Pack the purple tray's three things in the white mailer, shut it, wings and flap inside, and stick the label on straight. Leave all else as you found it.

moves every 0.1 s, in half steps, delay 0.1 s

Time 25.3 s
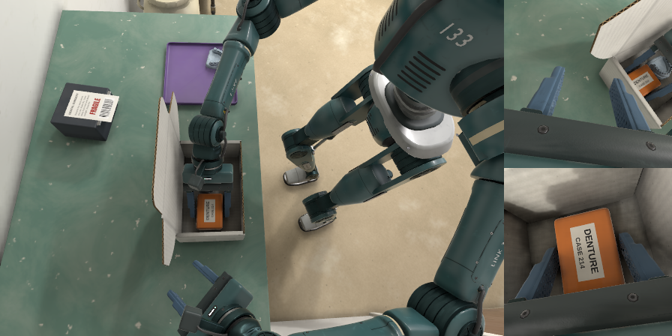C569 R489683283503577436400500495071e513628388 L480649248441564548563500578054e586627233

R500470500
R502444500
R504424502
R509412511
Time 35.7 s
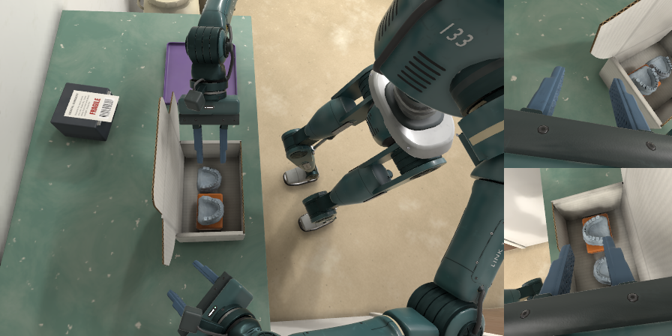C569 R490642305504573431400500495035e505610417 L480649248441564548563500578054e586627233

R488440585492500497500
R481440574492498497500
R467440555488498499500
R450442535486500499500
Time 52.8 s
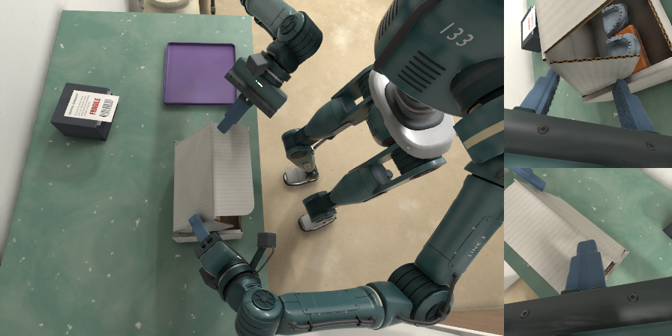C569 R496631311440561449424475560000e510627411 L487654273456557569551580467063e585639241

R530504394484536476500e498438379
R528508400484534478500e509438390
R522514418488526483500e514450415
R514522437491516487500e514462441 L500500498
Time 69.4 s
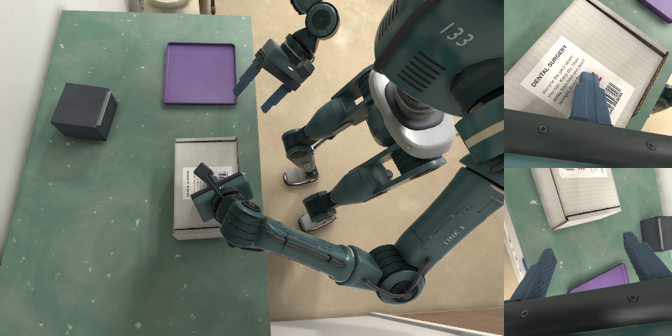C569 R509645340439567458426433501080e505580423 L488664303467572561588500548000e577643249

L538492504500488500500
L538504504500488500500
L530512503500492500500
L516514502500494500500
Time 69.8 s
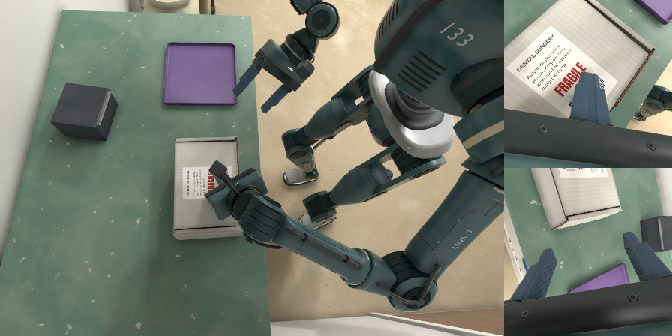C569 R509645340439567458426433501080e505580423 L495663303463572559584500554000e583644246

L508512501
hold
hold
L502498500
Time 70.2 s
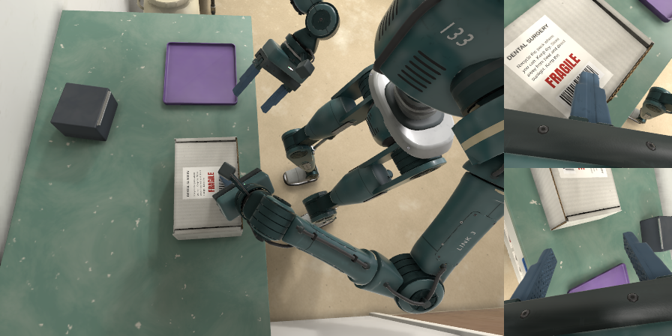C569 R509645340439567458426433501080e505580423 L497664303460571558583500556000e586645246

L502486496498500498540
L502466482500500500540
L505450464500500500540
L511446445500500500540
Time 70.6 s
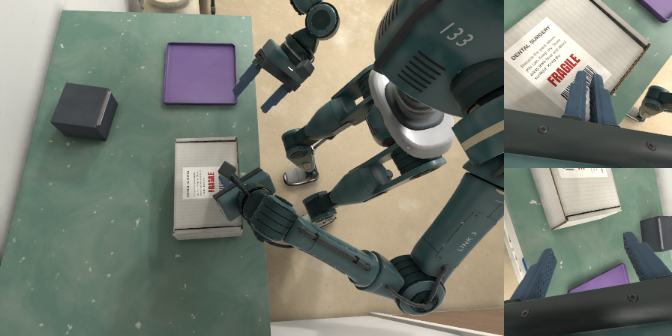C569 R509645340439567458426433501080e505580423 L497661302461572557583500556011e586644244

L515448427500500500540
L516448419500500500540
L516448421500500500540
L514458435500500500533
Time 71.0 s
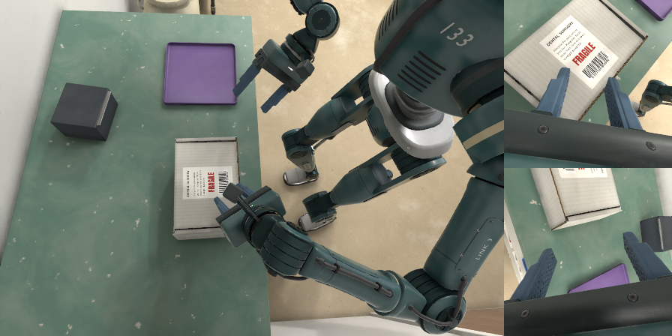C569 R509645340439567458426433501080e505580423 L500649287461572557582500557047e589637238

L511470453
L504486476
L501496494
hold
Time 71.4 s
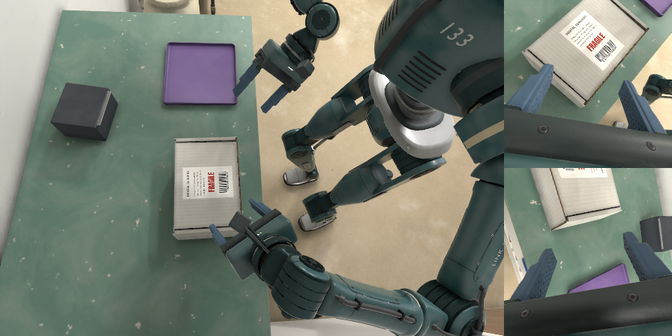C569 R509645340439567458426433501080e505580423 L502643276460572557582500557080e592633234

hold
hold
hold
hold
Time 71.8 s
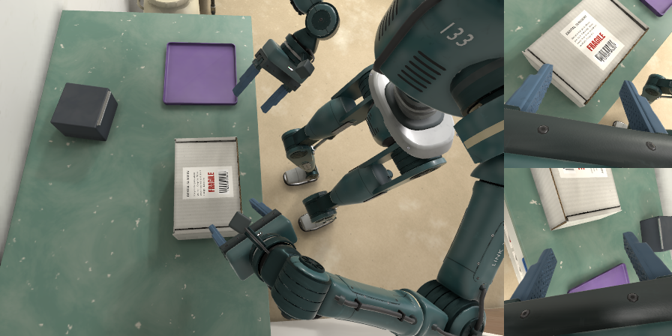C569 R509645340439567458426433501080e505580423 L502643276461572557582500557080e592633234

hold
hold
hold
hold
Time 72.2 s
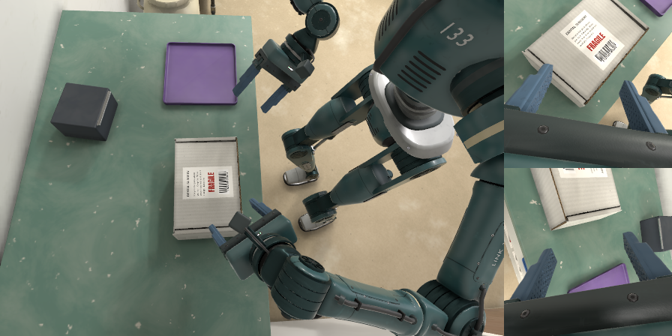C569 R509645340439567458426433501080e505580423 L502643276461572557582500557080e592633234

done
